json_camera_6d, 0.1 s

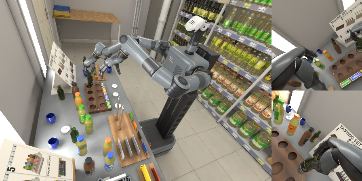R -377 -145 1070, -17 75 64, -80 27 -53, 13, tips 17 34 123, 25 65 124, 6 61 124, -13 42 56. L -161 -109 828, -17 75 64, 92 -12 38, 96, tips 17 13 122, 29 -106 123, 6 -107 125, -18 -107 121. Base. Camera 815, 17 -75 -64
{"right": {"position": [-0.377, -0.145, 1.070], "rotation": [0.574, 0.602, -0.556, -0.801, 0.269, -0.535], "gripper": 0.013, "thumb": [0.017, 0.034, 0.123], "index": [0.025, 0.065, 0.124], "middle": [0.006, 0.061, 0.124], "ring": [-0.013, 0.042, 0.056]}, "left": {"position": [-0.161, -0.109, 0.828], "rotation": [-0.362, -0.652, 0.666, 0.916, -0.118, 0.383], "gripper": 0.096, "thumb": [0.017, 0.013, 0.122], "index": [0.029, -0.106, 0.123], "middle": [0.006, -0.107, 0.125], "ring": [-0.018, -0.107, 0.121]}, "base": [0.000, 0.000, 0.000]}

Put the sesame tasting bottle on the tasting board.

{"right": {"position": [-0.381, -0.144, 1.072], "rotation": [0.573, 0.602, -0.556, -0.801, 0.269, -0.535], "gripper": 0.000, "thumb": [0.020, 0.057, 0.114], "index": [0.024, 0.052, 0.120], "middle": [0.006, 0.050, 0.119], "ring": [-0.013, 0.042, 0.056]}, "left": {"position": [-0.161, -0.108, 0.828], "rotation": [-0.362, -0.653, 0.665, 0.916, -0.118, 0.383], "gripper": 0.096, "thumb": [0.017, 0.013, 0.122], "index": [0.029, -0.106, 0.123], "middle": [0.006, -0.107, 0.125], "ring": [-0.018, -0.107, 0.121]}, "base": [0.000, 0.000, 0.000]}
